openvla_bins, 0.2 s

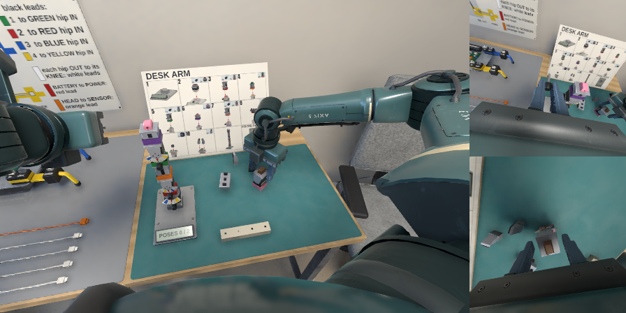R 80 45 655, 0 70 72, 74 49 -47, 54. L -255 -48 382, -16 -17 97, 98 -12 13, 13. Base. Head -30 45. Camera 562, 0 -71 -71

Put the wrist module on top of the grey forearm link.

128 138 138 128 128 128 125 128 128 128 128 128 128 0 128 128 128 128 128
